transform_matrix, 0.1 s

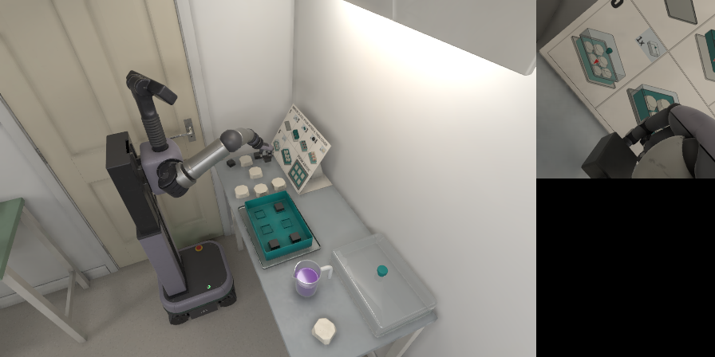R 555 88 64, 0 0 -100, 100 0 0, 20, tips 13 16 104, 12 61 105, 5 36 56, -8 34 51. Base. Camera 132 -1125 1099, 24 69 -68, 93 -36 -3
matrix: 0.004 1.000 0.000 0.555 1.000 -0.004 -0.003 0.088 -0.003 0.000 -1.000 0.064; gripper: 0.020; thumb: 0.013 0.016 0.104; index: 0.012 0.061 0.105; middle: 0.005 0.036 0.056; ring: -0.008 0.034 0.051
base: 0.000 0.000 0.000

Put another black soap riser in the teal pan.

matrix: 0.013 1.000 -0.001 0.546 1.000 -0.013 -0.002 0.032 -0.002 -0.001 -1.000 0.096; gripper: 0.006; thumb: 0.014 0.030 0.101; index: 0.014 0.047 0.102; middle: 0.005 0.036 0.054; ring: -0.008 0.034 0.049
